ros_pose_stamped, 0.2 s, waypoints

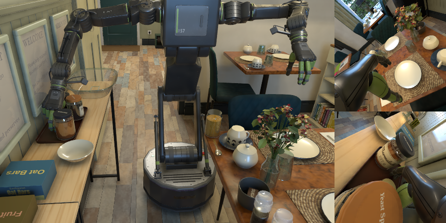R 421 -611 820, 0 -17 -99, 100 0 0, 88, tips 15 -4 124, 23 101 125, 6 97 125, -10 40 63, -22 40 56. L 469 372 1031, 1 0 -100, -100 0 -1, 90, tips 15 6 124, 24 -99 125, 7 -100 126, -10 -40 66, -22 -39 59. Camera 1405 -245 1365, -89 9 -45, 9 100 2
right_pose: {position: {x: 0.4213, y: -0.6112, z: 0.8196}, orientation: {x: 0.705, y: 0.704, z: -0.061, w: 0.060}}
right_gripper: {position: 0.0878}
right_thumb: {thumb_x: 0.0150, thumb_y: -0.0039, thumb_z: 0.1239}
right_index: {index_x: 0.0233, index_y: 0.1011, index_z: 0.1246}
right_middle: {middle_x: 0.0058, middle_y: 0.0966, middle_z: 0.1248}
right_ring: {ring_x: -0.0098, ring_y: 0.0404, ring_z: 0.0630}
right_little: {little_x: -0.0219, little_y: 0.0398, little_z: 0.0558}
left_pose: {position: {x: 0.4695, y: 0.3716, z: 1.0305}, orientation: {x: -0.707, y: 0.707, z: -0.003, w: 0.001}}
left_gripper: {position: 0.0903}
left_thumb: {thumb_x: 0.0148, thumb_y: 0.0060, thumb_z: 0.1242}
left_index: {index_x: 0.0239, index_y: -0.0991, index_z: 0.1252}
left_middle: {middle_x: 0.0067, middle_y: -0.0996, middle_z: 0.1255}
left_ring: {ring_x: -0.0097, ring_y: -0.0404, ring_z: 0.0660}
left_little: {little_x: -0.0217, little_y: -0.0394, little_z: 0.0593}

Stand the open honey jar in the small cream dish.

right_pose: {position: {x: 0.4216, y: -0.6113, z: 0.8370}, orientation: {x: 0.705, y: 0.704, z: -0.061, w: 0.061}}
right_gripper: {position: 0.0845}
right_thumb: {thumb_x: 0.0148, thumb_y: -0.0036, thumb_z: 0.1239}
right_index: {index_x: 0.0234, index_y: 0.0969, index_z: 0.1253}
right_middle: {middle_x: 0.0057, middle_y: 0.0964, middle_z: 0.1247}
right_ring: {ring_x: -0.0098, ring_y: 0.0405, ring_z: 0.0649}
right_little: {little_x: -0.0214, little_y: 0.0399, little_z: 0.0570}
left_pose: {position: {x: 0.4694, y: 0.3716, z: 1.0307}, orientation: {x: -0.707, y: 0.707, z: -0.004, w: 0.001}}
left_gripper: {position: 0.0905}
left_thumb: {thumb_x: 0.0147, thumb_y: 0.0060, thumb_z: 0.1242}
left_index: {index_x: 0.0236, index_y: -0.0988, index_z: 0.1251}
left_middle: {middle_x: 0.0068, middle_y: -0.0996, middle_z: 0.1255}
left_ring: {ring_x: -0.0097, ring_y: -0.0404, ring_z: 0.0653}
left_little: {little_x: -0.0215, little_y: -0.0395, little_z: 0.0593}
